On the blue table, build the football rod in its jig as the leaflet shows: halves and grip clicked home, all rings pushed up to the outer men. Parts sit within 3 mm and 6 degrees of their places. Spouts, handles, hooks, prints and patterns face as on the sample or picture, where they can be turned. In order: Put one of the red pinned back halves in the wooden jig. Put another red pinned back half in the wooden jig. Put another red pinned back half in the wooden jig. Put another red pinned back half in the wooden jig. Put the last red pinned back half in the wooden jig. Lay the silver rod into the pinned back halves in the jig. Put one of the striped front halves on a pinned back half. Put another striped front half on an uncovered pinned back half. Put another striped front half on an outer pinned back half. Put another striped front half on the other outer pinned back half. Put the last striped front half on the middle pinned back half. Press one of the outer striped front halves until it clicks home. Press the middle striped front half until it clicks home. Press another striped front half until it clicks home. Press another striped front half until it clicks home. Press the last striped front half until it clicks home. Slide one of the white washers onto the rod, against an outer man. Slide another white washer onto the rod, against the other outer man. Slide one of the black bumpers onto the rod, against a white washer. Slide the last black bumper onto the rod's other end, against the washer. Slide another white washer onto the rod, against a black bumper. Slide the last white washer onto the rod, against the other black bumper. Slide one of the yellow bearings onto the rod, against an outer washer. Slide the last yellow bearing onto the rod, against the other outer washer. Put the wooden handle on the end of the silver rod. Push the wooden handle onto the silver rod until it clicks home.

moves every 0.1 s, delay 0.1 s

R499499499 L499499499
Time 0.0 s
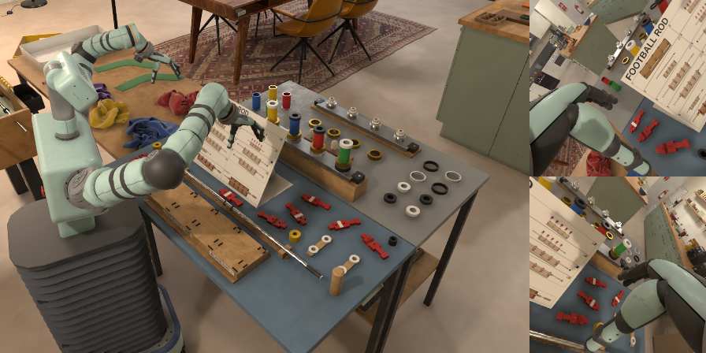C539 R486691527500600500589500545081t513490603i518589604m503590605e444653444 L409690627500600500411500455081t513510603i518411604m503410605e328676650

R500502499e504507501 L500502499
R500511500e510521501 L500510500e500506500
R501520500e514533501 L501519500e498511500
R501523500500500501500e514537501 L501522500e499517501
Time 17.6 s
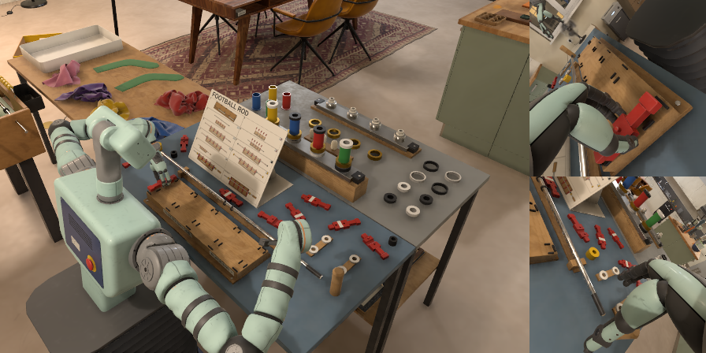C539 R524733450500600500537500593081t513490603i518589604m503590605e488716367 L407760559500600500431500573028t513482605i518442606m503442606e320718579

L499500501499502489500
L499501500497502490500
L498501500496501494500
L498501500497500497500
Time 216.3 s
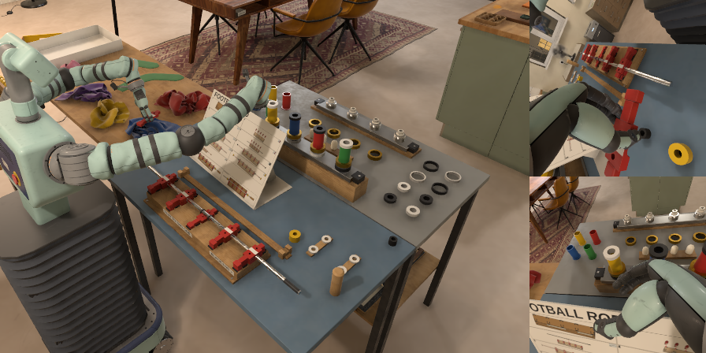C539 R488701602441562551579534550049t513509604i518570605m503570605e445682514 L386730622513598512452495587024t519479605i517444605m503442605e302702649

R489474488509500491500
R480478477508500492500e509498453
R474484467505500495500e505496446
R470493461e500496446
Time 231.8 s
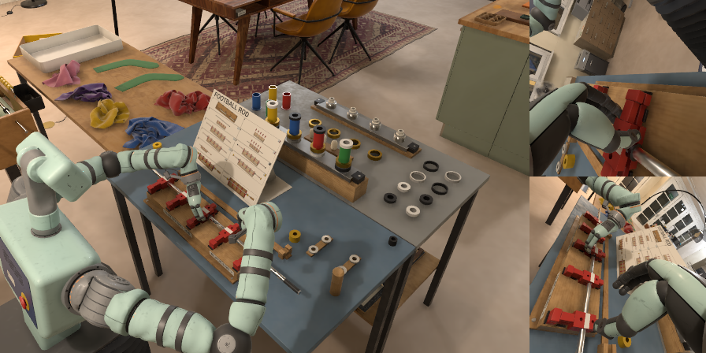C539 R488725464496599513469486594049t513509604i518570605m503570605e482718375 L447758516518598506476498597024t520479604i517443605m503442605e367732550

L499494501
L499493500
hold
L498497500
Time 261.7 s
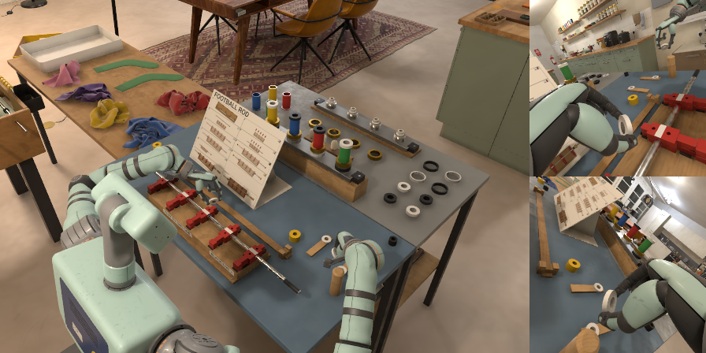C539 R552737456485595526507475597016t513519604i513556605m505537553e539734360 L459738514532583453406523477015t513481604i513444605m505462553e354730516

L490499509497497502500
hold
hold
hold
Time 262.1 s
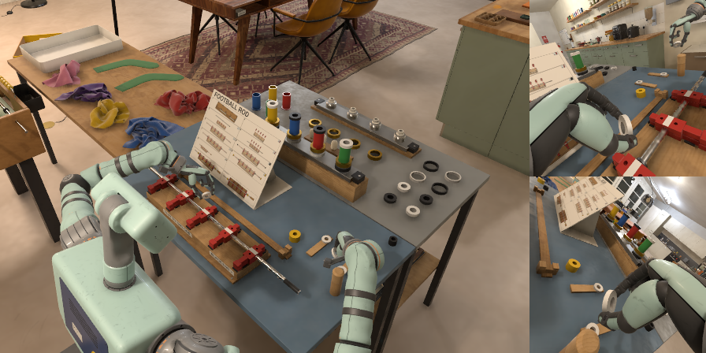C539 R552737456485595526507475597016t513519604i513556605m505537553e539734360 L454738519533581451407519470015t513481604i513444605m505462553e350728515

hold
hold
R500499499 L500499498
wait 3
B500503500
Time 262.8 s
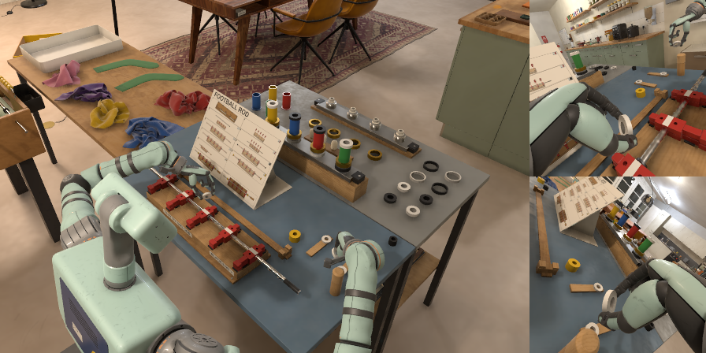C539 R552737456485595526507475597016t513519604i513556605m505537553e539734360 L454738519532581451406519470015t513481604i513444605m505462553e350729515

B500512500
B500524500
B500536500
R494497504 B501547500
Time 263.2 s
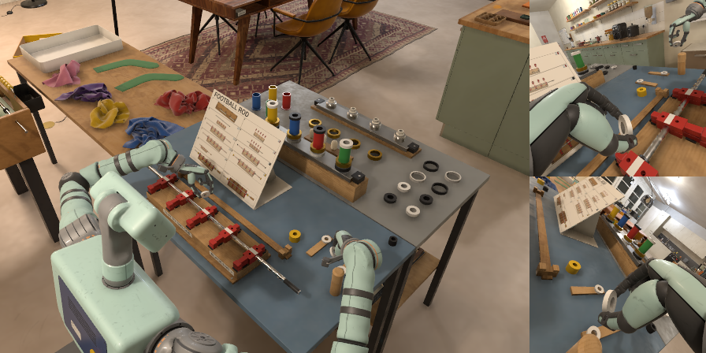C539 R550737459485595527507474596016t513519604i513556605m505537553e535734364 L452738521532581451406519470015t513481604i513444605m505462553e347729519

B501555501
B500560501
B500562500
B501562500
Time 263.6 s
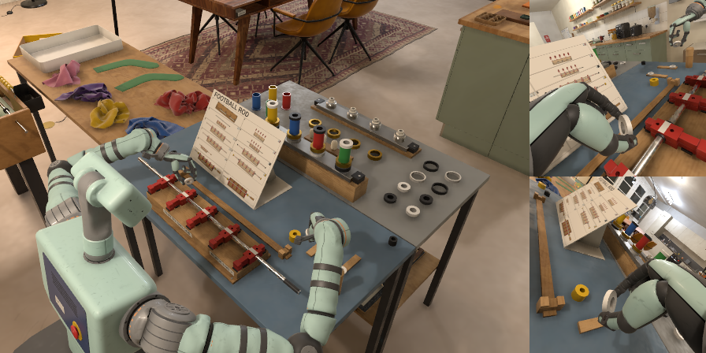C539 R533737478485595526506475597016t513519604i513556605m505537553e519734381 L435739540532581451407519470015t513481604i513444605m505462553e331729536

B501559501
B500553501
L501498498 B500545501
B501535500
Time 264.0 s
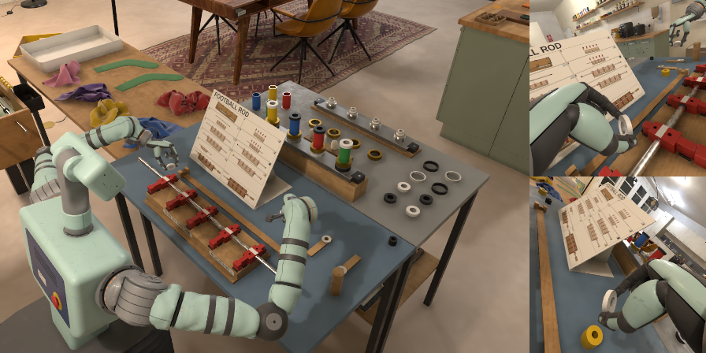C539 R515737497486596526506475597016t513519604i513556605m505537553e502734400 L417739560533581451407519470015t513481604i513444605m505462553e313729555

Rt502511498m500500499 B501523500
B500511500
hold
hold
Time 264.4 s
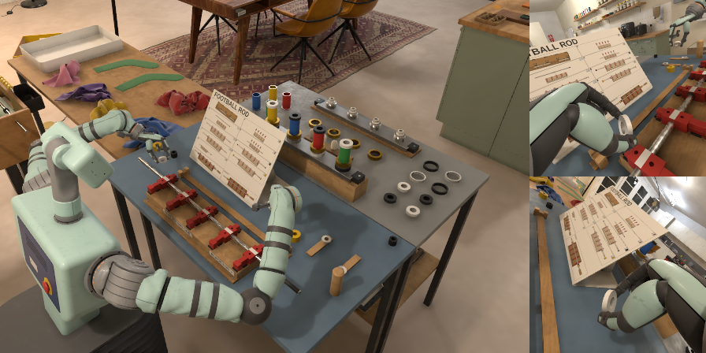C539 R507737505485596526506475597016t514518604i513556605m506537553e494734408 L409739568533581451407519470015t513481604i513444605m505462553e306728563

hold
hold
hold
hold
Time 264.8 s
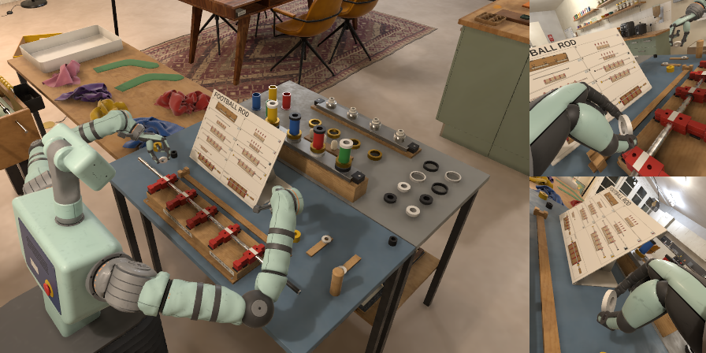C539 R508737504485595526506475597016t514518604i513556605m506537552e495734408 L410738567532581451407519470015t513481604i513444605m505462553e306729563

hold
hold
R503500490500502503500 L492500506498498501500
R507501480500505506500 L483503516495495502500
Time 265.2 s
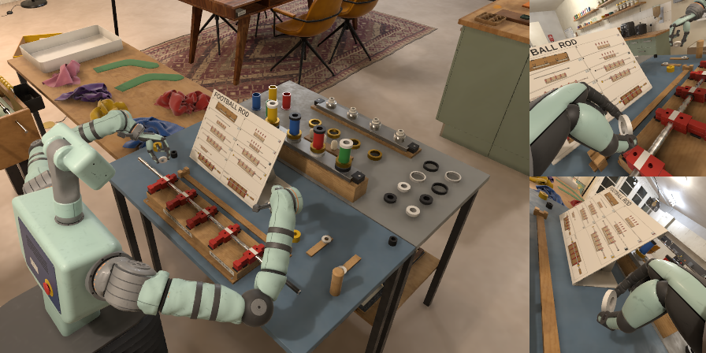C539 R508737505485595526506475597016t514518604i513556605m506537552e495734408 L410738567533581451407519470015t513481604i513444605m505462553e306729563

R510502470499508510500 L473505524491491503500
R513504462499510513500 L467507530489489504500
R515505459499511514500 L464508533488489504500
R515506458499511514500 L463509535488488505500
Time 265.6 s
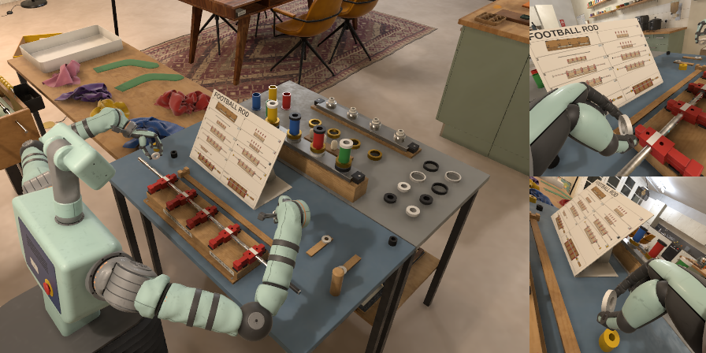C539 R512739493475593528521477595016t514518604i513556605m506537552e493734397 L399741577535576445410511457015t513481604i513444605m505462553e299727559

R515506459499511514500 L464510534488488505500
R515506459499511515500 L466512532488489505500
R515506459499511515500 L469516529489490504500
R515505459498511515500t500512498 L472519525491490504500e501510499
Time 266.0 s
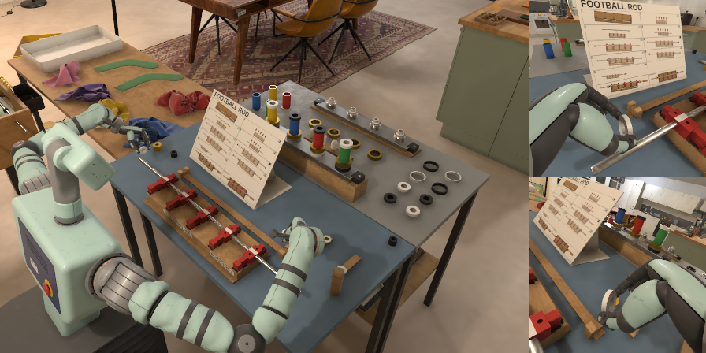C539 R518742475460586533541485590016t514518604i513556605m506537552e489732382 L384745592541567438419496442015t513481604i513444605m505462553e294725556

R514506459498511514500e490497478 L479524518492492504500e504518499
R513507460499511514500 L485527512494494503500
R513509462499510514500 L493524506497496502500
R512510463499510513500 L498519501
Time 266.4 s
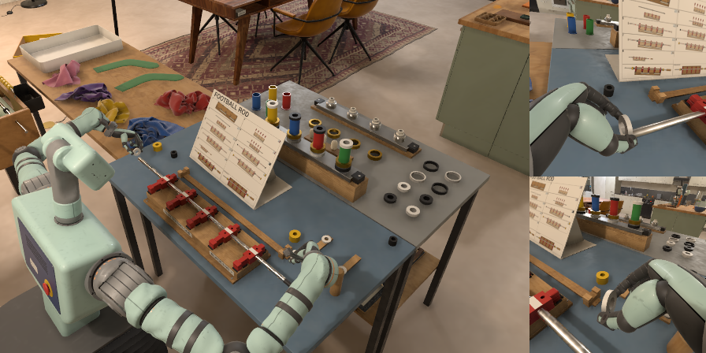C539 R524744457448576539558497581016t513518605i513556605m506537552e484731370 L375756601546561435427484434015t513481604i513444605m505462553e294731555

R511513465499510512500 L500510498
R509516468499509511500 L500502498
R506521474499507510500
R503525480499506508500
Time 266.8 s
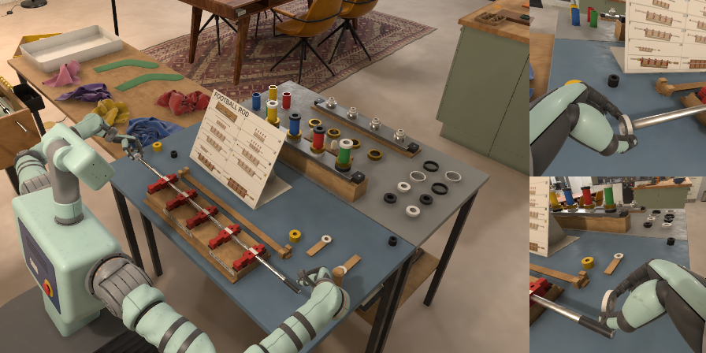C539 R529750442441566547569510572016t513518605i513556605m506537552e479730364 L375761601546561436428483433015t513481604i513444605m505462553e295734555

R500524489499504505500 Lt503489498i501511497
R498520497 L499499499499500500500
R497511500499500501500
hold
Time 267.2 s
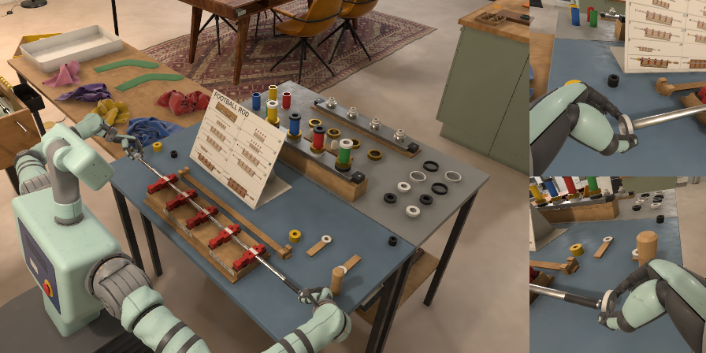C539 R530761437439561550572517567016t513518605i513556605m506537552e477735362 L375761601546561435428483433015t514481604i513444605m505462553e295734555

Lt499489497
hold
hold
hold
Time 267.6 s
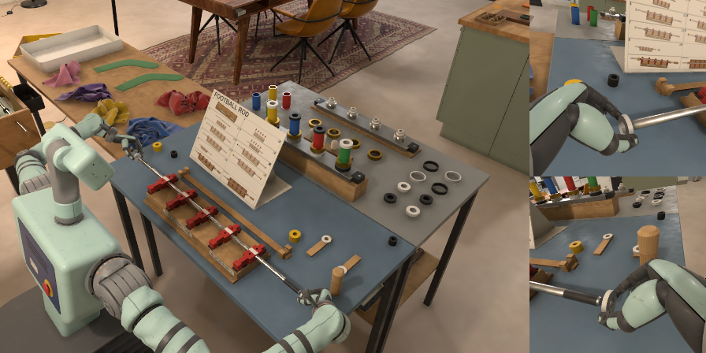C539 R530762437438561550572518567016t513518605i513556605m506537552e477735362 L375761601546561435428483433015t514481604i513444605m505462553e295734555

hold
R500498500
hold
R499499500
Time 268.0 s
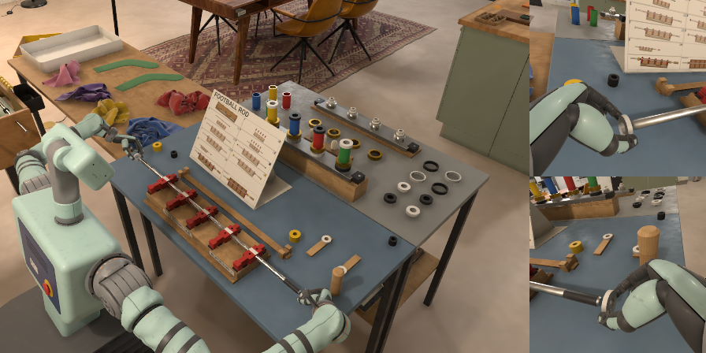C539 R530762437438561550572518567016t513518605i513556605m506537552e477735362 L375761601546561435428482433015t514481604i513444605m505462553e295734555

hold
hold
R497499501 L501499498501500500500
R494499502501501500500 L503499497501500501500
R494499502 L503498496
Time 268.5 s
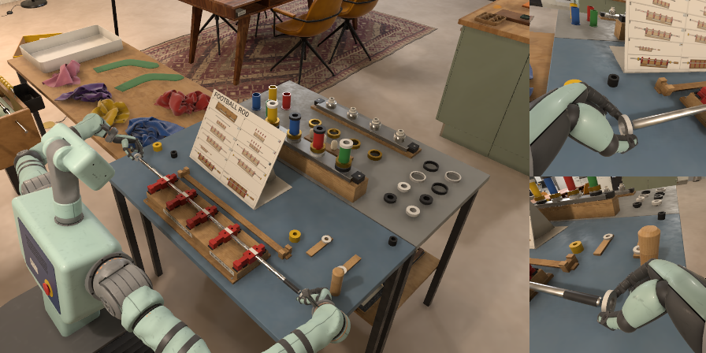C539 R529762438438561550572518567016t513518605i513556605m506537552e476735362 L375762601546561436428483433015t514481604i513444605m505462553e295734555

R496499502 L502498496
R497499502 L502499497
R497499501t499512498 L501499498
R498498501 L501499498
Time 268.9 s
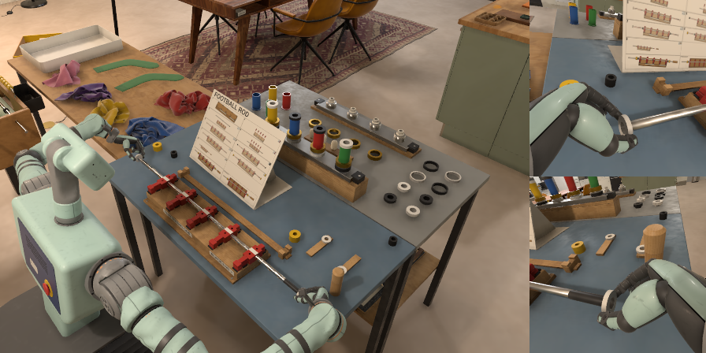C539 R528762439439560551572517567016t513518605i513556605m506537552e476735361 L377761600545562436428482433015t514481604i513444605m505462553e295734555

R498498501 L500498497
R497498501 L501498497
R497498501
L500499498
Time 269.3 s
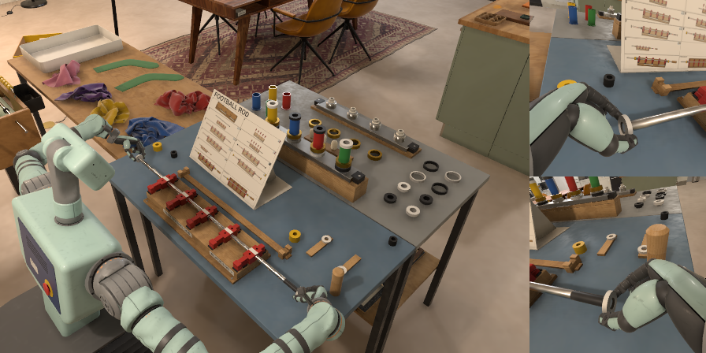C539 R527762440439560551572517567016t511518605i513556606m506537552e476735361 L377761599545562436428482433015t514481604i513444605m505462553e295734555

Rt502511497
R499499499t502508498i501491497
Rt502505499i501494498m500500501 Lt499489498
R499499500m500500502 L500498499
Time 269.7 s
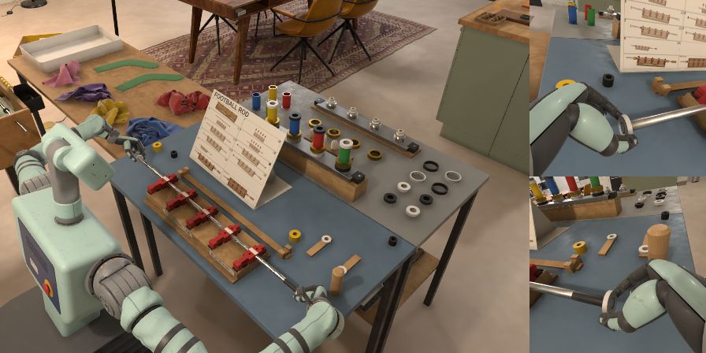C539 R527762440439560551572517567016t512518604i512556605m506537552e476735361 L377762599545562436428482433015t513481604i513444605m505462553e294734554

R495498503i501494499m500500503 L503498495
R490498508 L508498490
R487498512 L511498487
R484498516 L514499484
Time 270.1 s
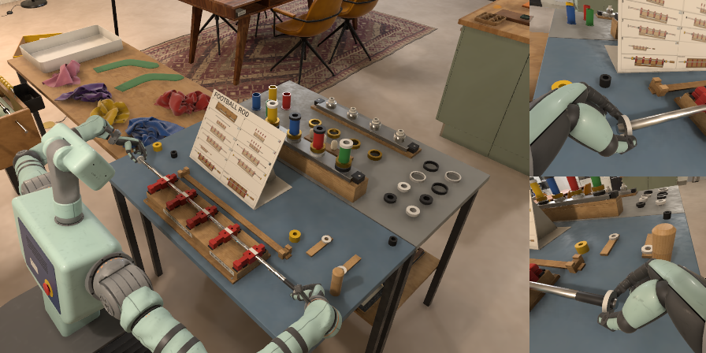C539 R525762442439560551572517567017t512518605i513557605m506537555e475735361 L379761597545562436428482433015t512481604i513444605m505462553e294734554

R480498520 L518499479
R477499523t501506499i501493498m500500501 L521498476
R475499524t501508499i501492498 L522498475
R475499524t501509499i501491498m500500499 L523499474
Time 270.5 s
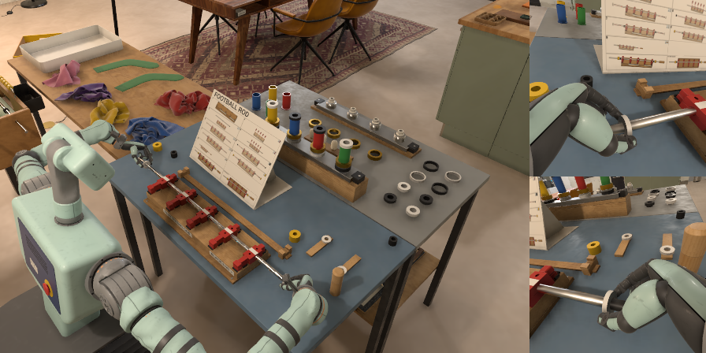C539 R517762451439561551572517567017t512518605i513557605m506537555e475736360 L387761588545562436428482433015t512481604i513444605m505462553e294734554

R475499524t501510498i501490497 L523499475t502489498
R475498524t501511498i502489497m500500499 L523498475
R476498523t501512498i502488497m500500499 L521498476
R478498522 L519498478
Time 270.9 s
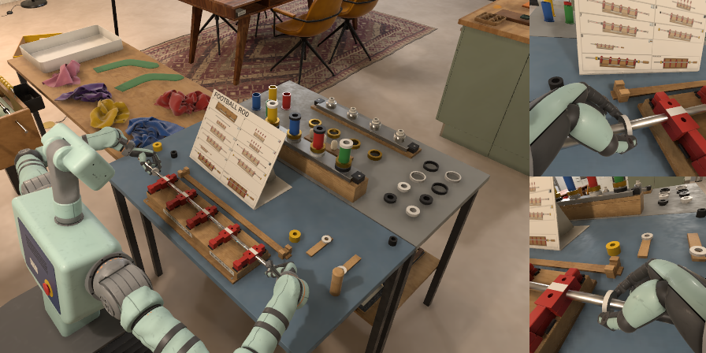C539 R506762462439561550572517567016t512518605i512556605m506537554e476735362 L398762577545562436428482433015t512481604i513444605m505462553e296733555

R483498516 L514498483
R489498510 L509498488
R492498507 L506498492
R493498505 L504499494
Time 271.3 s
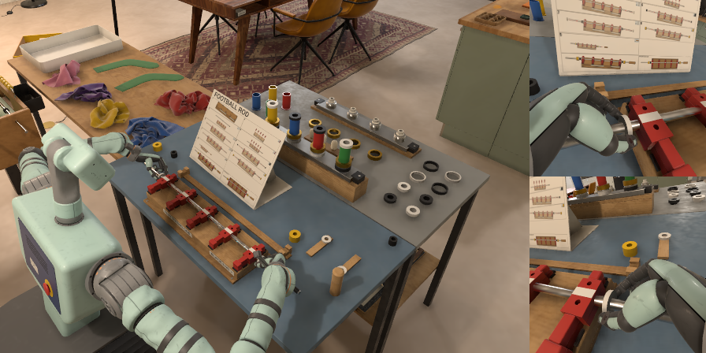C539 R499762470439561551572517567016t512519605i513556605m506538553e478735364 L405761570545562436428482433015t513481604i513444605m505462553e298733557

R496498503 L502499496
hold
hold
hold
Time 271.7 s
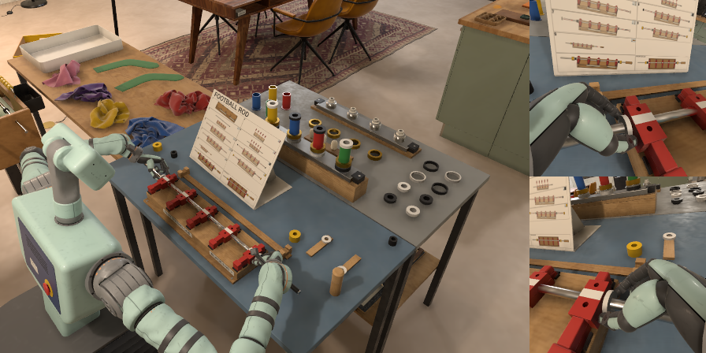C539 R497762471439560551572517567016t512519605i513556605m506538553e479735365 L406762568545562436428482433015t512481604i513444605m505462553e299733558

Rt502506499i501494499 Lt501494499i501506499
Rt499500500i500500501 Lt501500500i500500501
Rt500499500i500501500 Lt500501500i500499500
Rt500498500i500501500 Lt500502500i500499500
Rt500498500i500502499 Lt500502500i500498499
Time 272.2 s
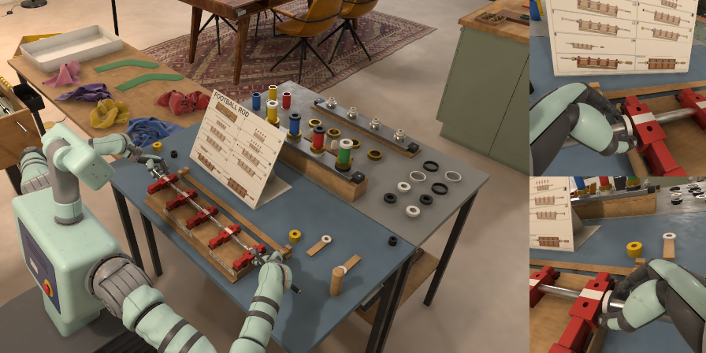C539 R497762471439560551572517567018t511517605i512558606m506538553e479735365 L406761568545562436428482433017t512482605i512442606m505462553e299733558

Rt500497500i500503500 Lt500503500i500497500
Rt501493500i501510500m500499503 Lt500508500i500490500m500501504
Rt501495500i500508500m500499506 L499498500t500509500i500492500m500501506
Rt501497500m500499506 Lt501509500m500501506
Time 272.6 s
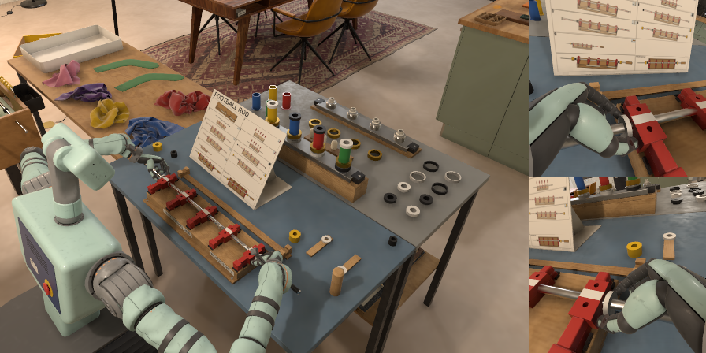C539 R497762471439560551572517567023t511514605i512562606m506537554e479735365 L406762568545562436428482433022t512485604i512438606m505463553e299733558

Rm499500507 Lt500502500m500500505
Lt500498500m500500504
Rm499501506
Lm500500502
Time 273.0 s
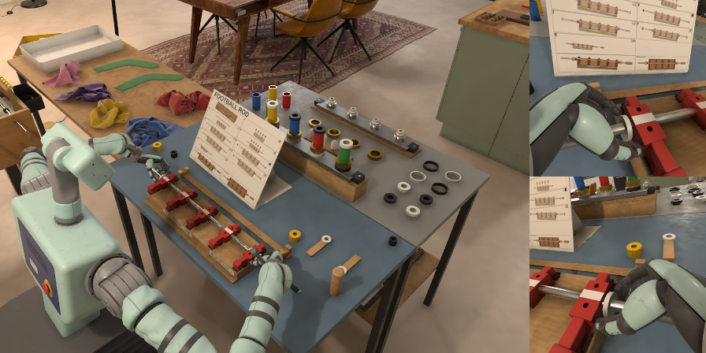C539 R497761471439561551572517567028t512511605i512567605m505536559e479735365 L406761569545562436428482433030t512491604i512433605m505464560e299733558

Rm500501505 Lm500500502
Rm500501505
hold
Lm500499502
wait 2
R502492498 L499490502m499499502
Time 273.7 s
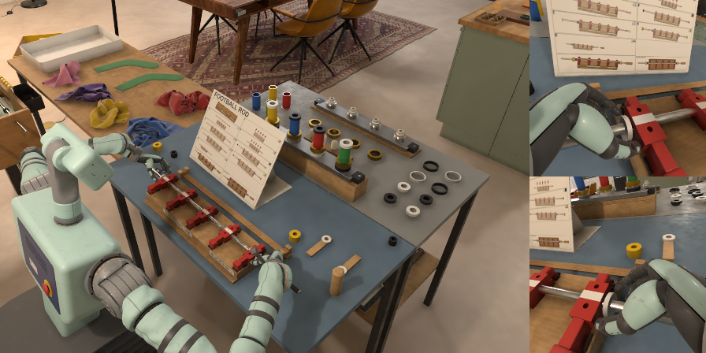C539 R498761471439561551572517567028t512511605i512567605m505536562e479734365 L406761569545562436428482433029t512489604i512433605m506463562e299733558

R506481496 L497479506
R508470496m500500499 L496469508m500500499
R506464496 L496465507
R503467496 L497468503
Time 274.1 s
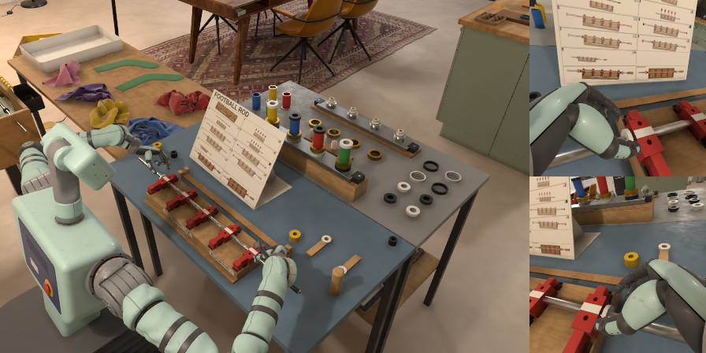C539 R500752470439561551572517567029t512511605i512567605m505537565e480730364 L405752572545562436428482433029t512489604i512433605m505463563e299728559

R500475498m500500498 L499475500
R499487499 L500487499
R500495500 L500495500
hold
